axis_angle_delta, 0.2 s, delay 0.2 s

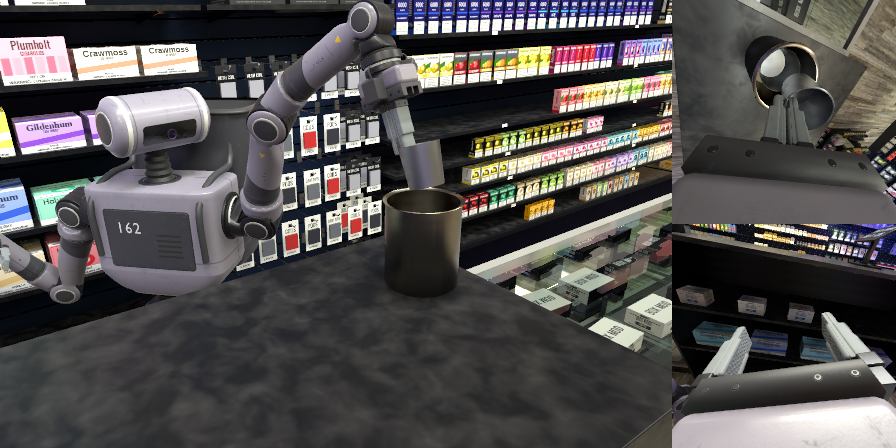R 294 -341 1149, 67 74 -7, 71 -62 33, 94. L 303 613 1437, 21 30 -93, 53 76 36, 6. Camera 1142 677 1626, -91 -20 -36, -20 98 -3

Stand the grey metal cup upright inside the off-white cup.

right position: 0.0 0.0 0.0
left position: 0.8 1.3 -4.5; rotation: -0.82 0.58 0.01 7.2; gripper: 0.0
